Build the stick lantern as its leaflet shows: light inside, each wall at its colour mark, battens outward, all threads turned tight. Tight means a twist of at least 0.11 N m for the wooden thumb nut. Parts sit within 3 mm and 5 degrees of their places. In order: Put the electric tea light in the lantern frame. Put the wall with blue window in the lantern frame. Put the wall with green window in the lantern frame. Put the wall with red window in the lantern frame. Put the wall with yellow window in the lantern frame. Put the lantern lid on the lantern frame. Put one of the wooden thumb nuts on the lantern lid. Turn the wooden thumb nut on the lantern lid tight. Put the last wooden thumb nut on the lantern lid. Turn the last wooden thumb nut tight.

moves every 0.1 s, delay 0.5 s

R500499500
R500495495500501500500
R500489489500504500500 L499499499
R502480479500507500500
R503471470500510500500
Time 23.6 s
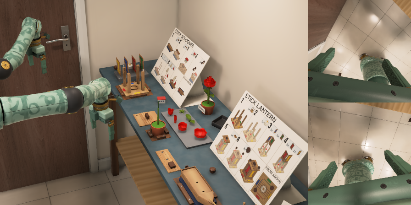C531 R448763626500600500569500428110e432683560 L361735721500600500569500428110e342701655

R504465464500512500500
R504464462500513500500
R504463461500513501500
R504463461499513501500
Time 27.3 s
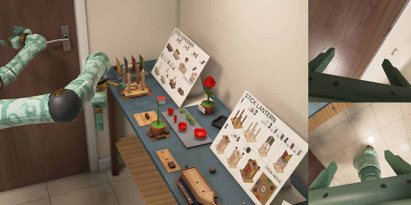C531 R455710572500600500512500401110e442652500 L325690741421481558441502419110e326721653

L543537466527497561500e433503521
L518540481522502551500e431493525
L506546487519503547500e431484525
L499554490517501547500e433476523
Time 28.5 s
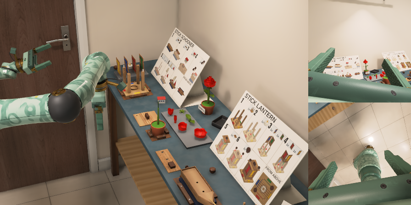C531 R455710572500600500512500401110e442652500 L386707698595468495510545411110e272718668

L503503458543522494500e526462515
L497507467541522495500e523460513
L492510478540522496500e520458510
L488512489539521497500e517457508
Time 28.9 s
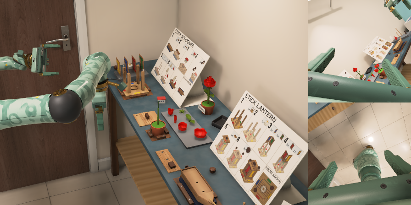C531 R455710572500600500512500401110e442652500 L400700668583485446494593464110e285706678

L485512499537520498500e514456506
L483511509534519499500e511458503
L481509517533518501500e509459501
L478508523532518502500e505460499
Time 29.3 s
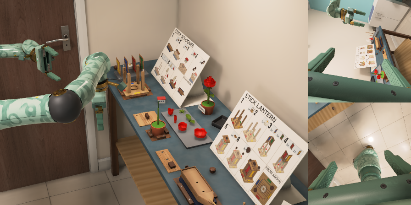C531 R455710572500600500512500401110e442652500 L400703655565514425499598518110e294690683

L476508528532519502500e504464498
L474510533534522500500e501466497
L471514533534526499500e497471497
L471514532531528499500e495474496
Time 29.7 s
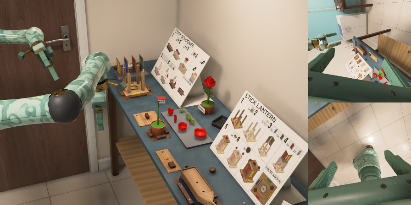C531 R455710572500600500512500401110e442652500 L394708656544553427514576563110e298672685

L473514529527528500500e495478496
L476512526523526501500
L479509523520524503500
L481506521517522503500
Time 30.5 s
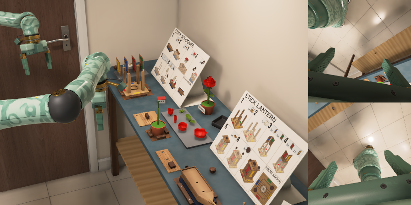C531 R455710572500600500512500401110e442653500 L372718680511597478568509573110e295652683

L494501506504506502500
L496500503502503501500
hold
hold
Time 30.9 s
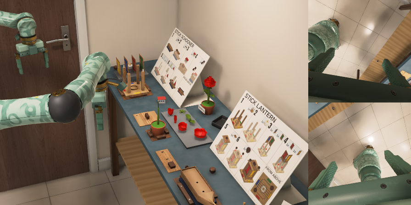C531 R455710572500600500512500401110e442652500 L365720688503600494585500552110e293648682

hold
hold
L500499500
hold
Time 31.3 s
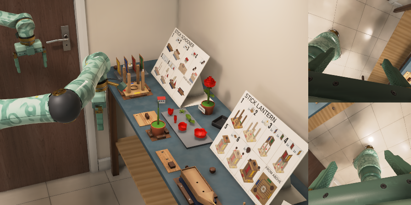C531 R455710572500600500512500401110e442652500 L363720691500600500589500545110e293647682

B501500500
B503501500
B504501499
B505501499
B507501499
B508501499
B509502499
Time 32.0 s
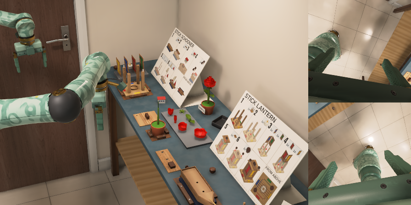C531 R455710572500600500512500401110e442652501 L363720691500600500589500545110e293647682

B510502499
B512502499
B513503499
B514503498
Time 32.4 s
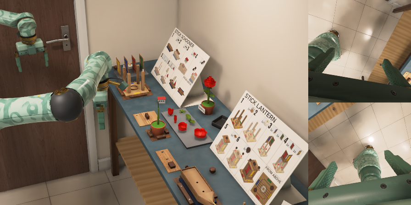C531 R457710574500600500511500401110e444652502 L365720693500600500589500545110e295647684

B515503498
B517503498
B518503498
B518504498
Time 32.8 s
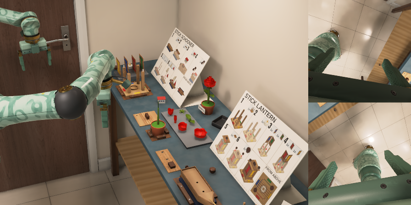C531 R460710577500600500511500401110e446652506 L368720696500600500590500545110e299647688

B519504497
B520504497
B522504497
B523504497
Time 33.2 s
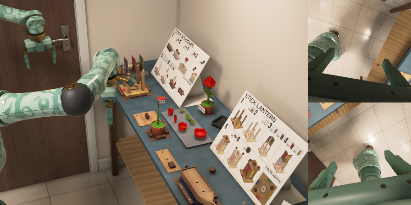C531 R464710581500600500511500401110e450652511 L373720701500600500590500544110e304647694

B523505497
B524505498
B525505497
B525505497
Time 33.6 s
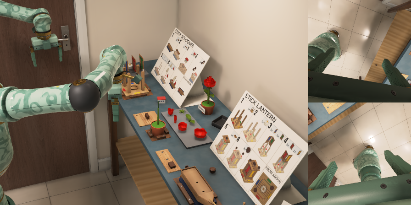C531 R469710587500600500510500400110e455652517 L379720708500600500590500543110e310647701

B525505497
B527505497
B528505496
B527505496
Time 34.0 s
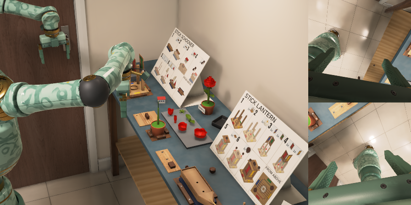C531 R476710594500600500509500400110e461652524 L387720715500600500590500543110e318647709

B528506497
B528506497
B529506497
B529505496
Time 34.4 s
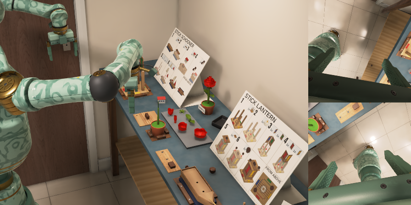C531 R483710601500600500508500400110e468652532 L395720724500600500591500542110e327647719

B529505496
B529506497
B529506497
B529506496
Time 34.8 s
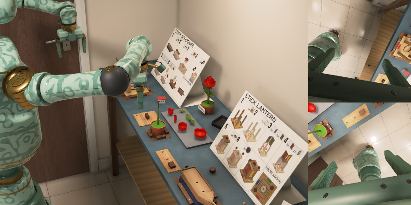C531 R491710610500600500507500400110e475652540 L405720733500600500591500541110e335647728

B529506496
B529506496
B529505497
B529505497
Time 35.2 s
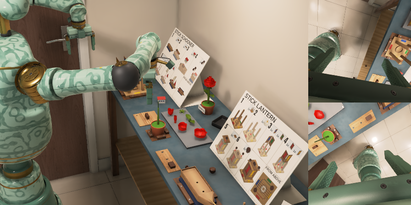C531 R499710618500600500506500400110e483652548 L414720742500600500592500540110e345647738

B529506497
B528506496
B527505496
B527505497
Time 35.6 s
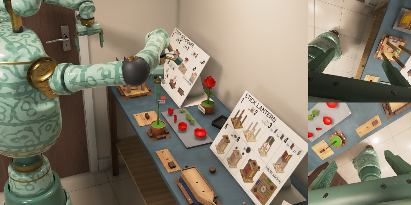C531 R509710627500600500505500400110e490652557 L425720752500600500592500539110e355647748

B527505497
B526505497
B525505497
B524505497
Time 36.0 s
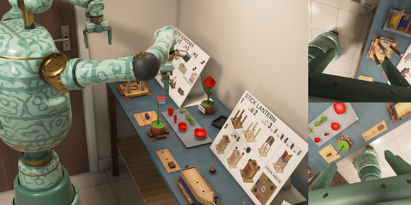C531 R517710635500600500504500400110e498652564 L435720761500600500593500538110e364647757

B523505497
B523504497
B522504497
B521504497
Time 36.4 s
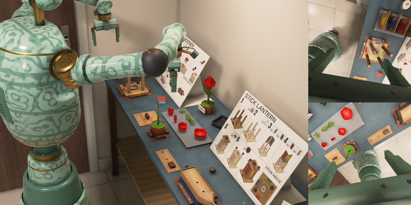C531 R525710642500600500503500400110e505652572 L444720769500600500593500537110e373647766

B520504498
B520504498
B519504498
B517503498
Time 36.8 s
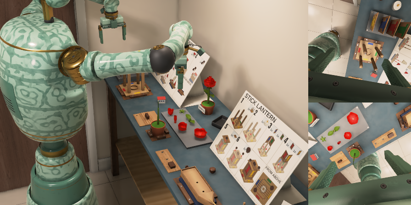C531 R531710647500600500502500400110e511652578 L450720774500600500593500536110e381647773

B516503498
B515503498
B513503498
B512502498
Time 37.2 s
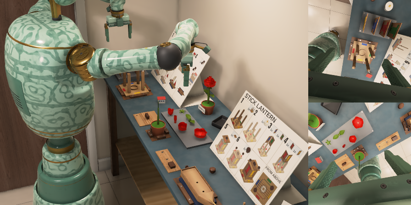C531 R536710653500600500501500400110e517652584 L457720780500600500593500536110e388647779

B511502499
B510502499
B509502499
B508502499
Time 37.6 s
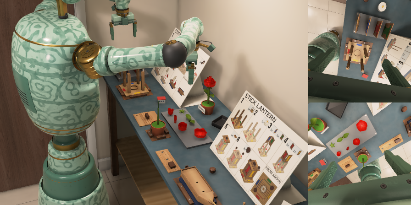C531 R541710657500600500501500400110e521652588 L463720785500600500594500535110e393647784

B506501499
B505501499
B504501500
hold
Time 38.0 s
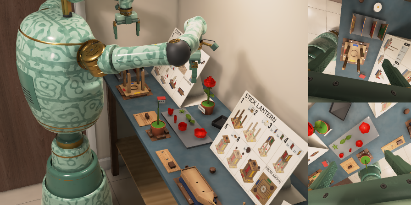C531 R545710660500600500500500400110e523652590 L467720788500600500594500535110e396647787

hold
hold
hold
hold
